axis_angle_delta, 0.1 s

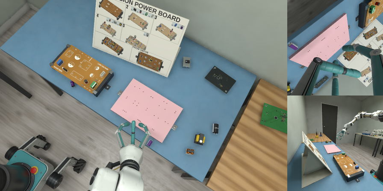R 502 -488 135, 66 32 -68, 61 31 73, 58, tips 0 54 154, 23 14 200, -23 14 200. Base. Camera 358 -585 983, 31 14 -94, 49 -87 3

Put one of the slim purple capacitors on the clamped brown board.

position: -0.9 -1.8 -0.1; rotation: 0.23 -0.41 -0.88 7.0; gripper: 5.8; thumb: 0.0 0.0 0.0; index: 0.0 0.1 0.0; middle: 0.0 0.0 0.0
